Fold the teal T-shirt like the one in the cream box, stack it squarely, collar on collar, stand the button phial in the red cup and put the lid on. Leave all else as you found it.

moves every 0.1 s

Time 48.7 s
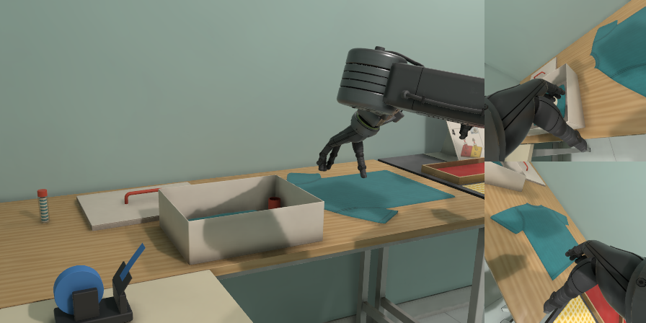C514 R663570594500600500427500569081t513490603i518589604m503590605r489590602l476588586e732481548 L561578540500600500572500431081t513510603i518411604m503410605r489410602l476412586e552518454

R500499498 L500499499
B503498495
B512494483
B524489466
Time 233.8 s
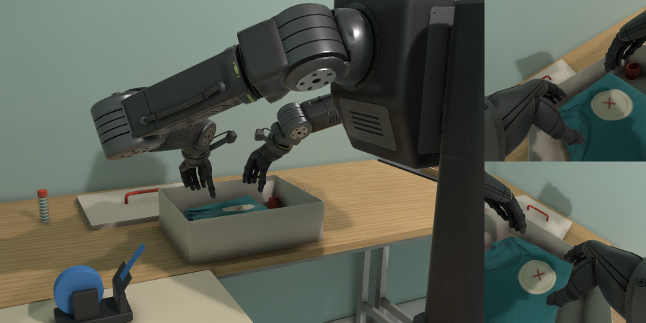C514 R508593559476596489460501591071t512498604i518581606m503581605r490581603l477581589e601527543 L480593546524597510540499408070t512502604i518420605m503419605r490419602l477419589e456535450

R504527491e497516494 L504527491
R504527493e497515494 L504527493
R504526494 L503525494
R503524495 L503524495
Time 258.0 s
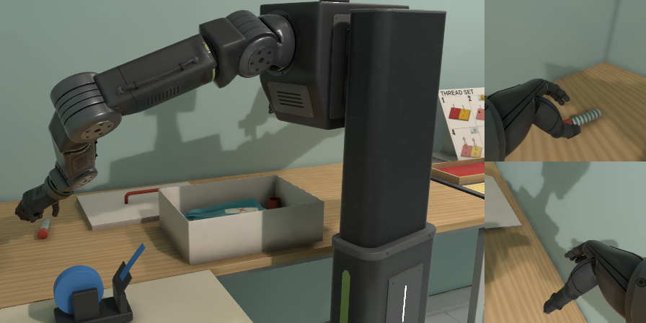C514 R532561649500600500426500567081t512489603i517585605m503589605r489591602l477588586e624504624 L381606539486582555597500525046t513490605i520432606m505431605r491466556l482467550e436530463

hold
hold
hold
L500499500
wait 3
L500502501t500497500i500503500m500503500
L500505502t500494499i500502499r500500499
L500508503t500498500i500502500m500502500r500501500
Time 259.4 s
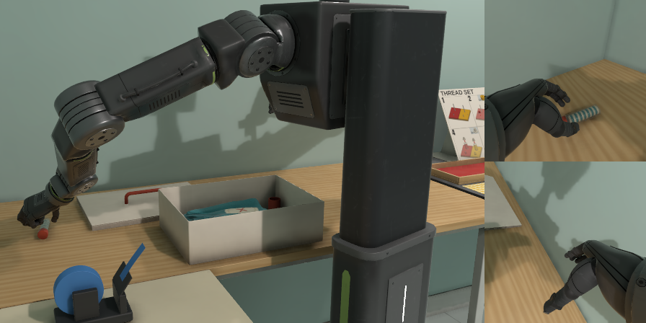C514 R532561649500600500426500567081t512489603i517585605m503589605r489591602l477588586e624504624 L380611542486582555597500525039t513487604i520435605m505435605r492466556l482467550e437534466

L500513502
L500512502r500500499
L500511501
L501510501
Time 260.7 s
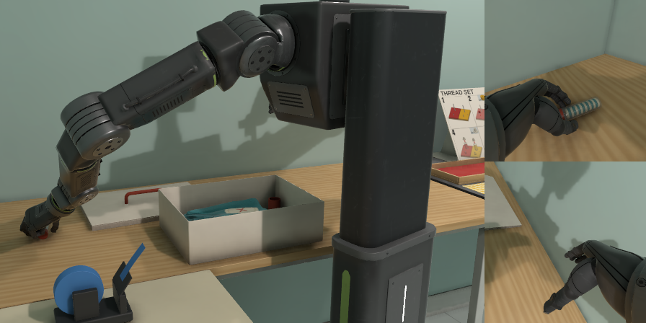C514 R532561649500600500426500567081t512489603i517585605m503589605r489591602l477588586e624504624 L380617543486582555597500525030t513482604i520440605m506440605r492466555l482467550e438539469

Lt500496500i500505500m500505500
Lt500496500i500505500m500505500
Lt500496500i500505500m500505500
Lt500501500m500506500
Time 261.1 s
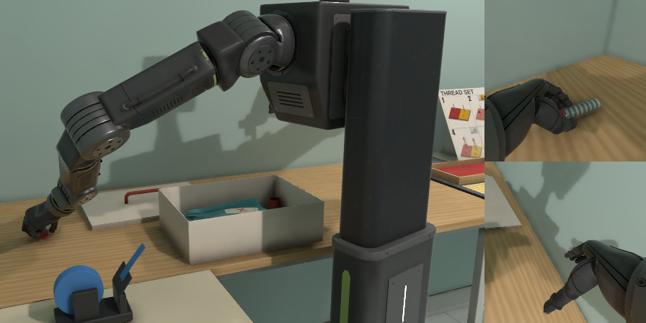C514 R532561649500600500426500567081t512489603i517585605m503589605r489591602l477588586e624504624 L380617543486582555597500525021t513479605i520445606m506445606r492466555l482467550e438539469

Lt500497499i499502499m500502499
Lt501491498i499503499m499502498r500500498l500500499
Lt501488497l500500498
Lt500490498i500503499m500503499r500500497
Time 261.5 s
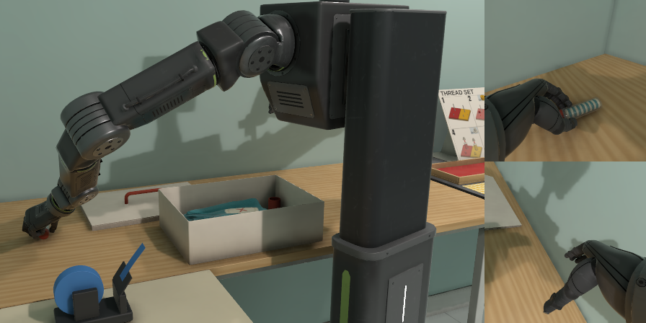C514 R532561649500600500426500567081t512489603i517585605m503589605r489591602l477588586e624504624 L380617543486582555597500525020t513478604i520446606m505446605r492466554l482467549e438539469

Lt500493499m500503499l501500498
Lt500494499r500500498l501500498
Lr500500498
Ll500500498
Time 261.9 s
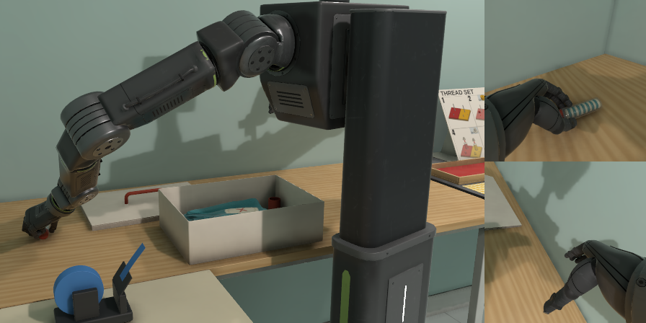C514 R532561649500600500426500567081t512489603i517585605m503589605r489591602l477588586e624504624 L380617543486582555597500525020t512478604i520446605m505446605r492467551l482467546e438539469

hold
hold
Lr500499499l500499499
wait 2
L501498499
hold
L501497500
L501496500
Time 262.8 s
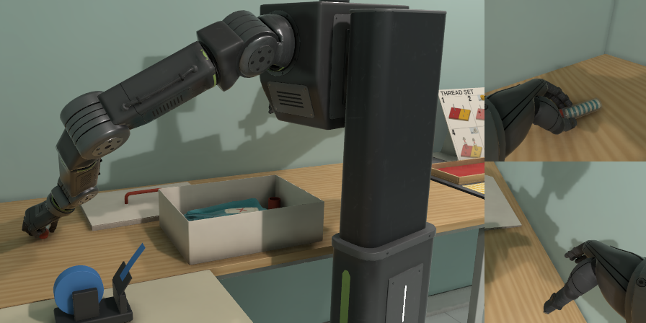C514 R532561649500600500426500567081t512489603i517585605m503589605r489591602l477588586e624504624 L380617542486582555597500525020t512478604i520446605m505446605r492466550l482466545e438539469

hold
L500496499
L500495499
L500494499
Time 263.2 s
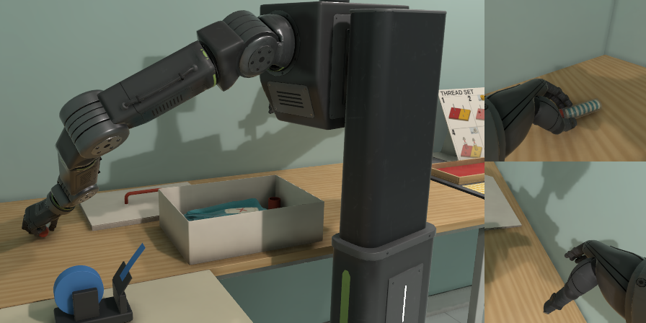C514 R532561649500600500426500567081t512489603i517585605m503589605r489591602l477588586e624504624 L380615543486582555597500525020t512478604i520446605m505446605r492466550l482466545e438538469

L501494499
L501495500
hold
hold
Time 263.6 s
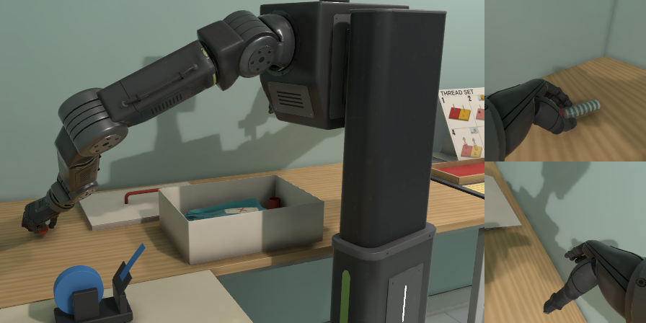C514 R532560649500600500426500567081t512489603i517585605m503589605r489591602l477588586e624504624 L380614543486582555597500525020t512478604i520446605m505446605r492466550l482466545e437537468

hold
L500498499499502501500t502493498r500499500
L499497499497503502500
L499496499495504503500
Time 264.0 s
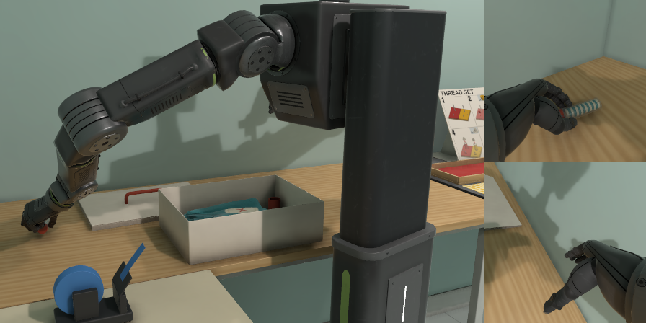C514 R532561649500600500426500567081t512489603i517585605m503589605r489591602l477588586e624504624 L380613543486583554597502523020t513478604i520446605m505446605r492465550l482466545e437537468

L499495500494505503500
L499495500493506504500
L498495500493506504500
L498495500492506505500
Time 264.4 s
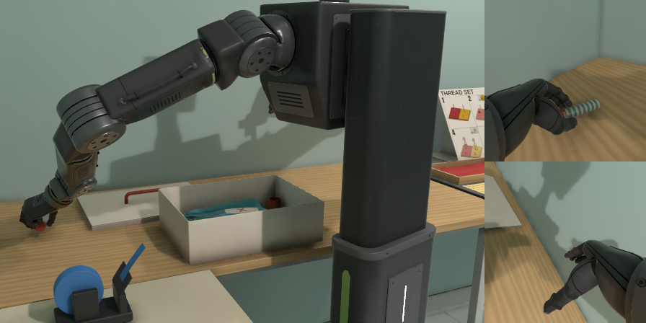C514 R532561649500600500426500567081t512489603i517585605m503589605r489591602l477588586e624504624 L379612543485587548598508516020t513478604i520446605m505446605r492465550l482466545e437536468

L498494500492506505500
L499494500491507505500
L499494501491508505500t500493499i499504499
L498494502491508505500
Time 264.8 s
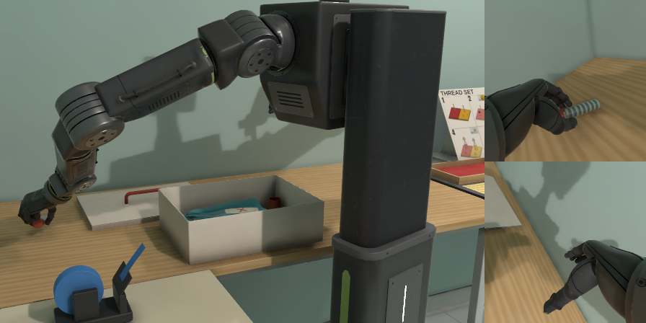C514 R532561649500600500426500567081t512489603i517585605m503589605r489591602l477588586e624504624 L378611543484590540599515506020t513478604i520446605m505446605r492465550l482466545e436535469

L498494502491508505500
L498493502490508506500
L499493502489509506500
L499493502489509507500
